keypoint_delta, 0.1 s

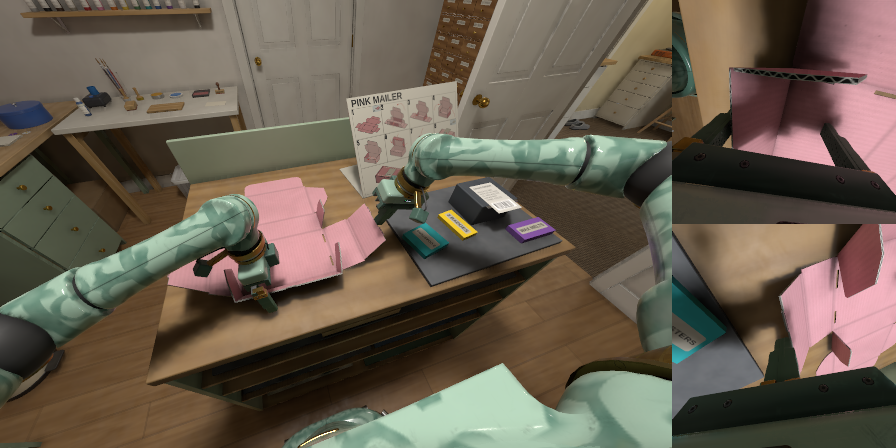R 112 411 400, -33 94 13, -92 -28 -28, 0. L -154 473 254, 11 99 -3, -27 6 96, 109. Base. Head -18 47. Camera 1351, 0 73 68, 100 0 0

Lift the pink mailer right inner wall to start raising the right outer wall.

R464465511507505467499501464 L498513504505505493505490484 B500500500
